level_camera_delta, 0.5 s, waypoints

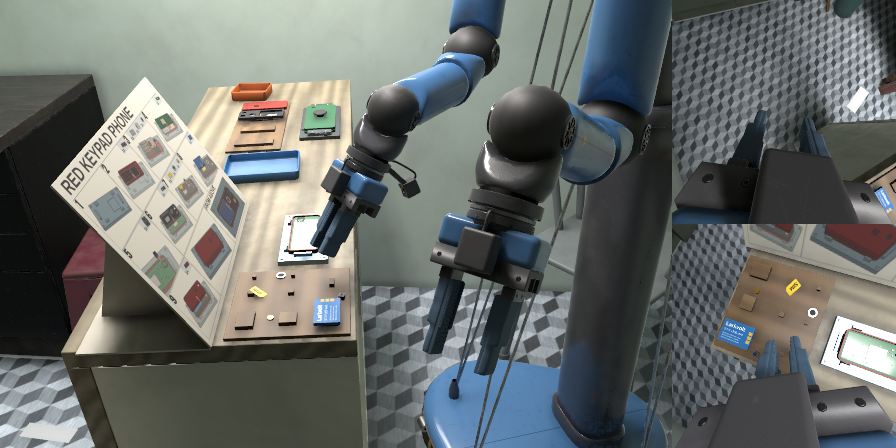R -50 520 832, -50 82 -28, -48 0 87, 17. L 91 421 470, -34 82 -46, -80 0 60, 43. Base. Camera 592, -3 50 86, 100 6 0

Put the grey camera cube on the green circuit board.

R516513457498424502500 L500500500500500500500 B500500500
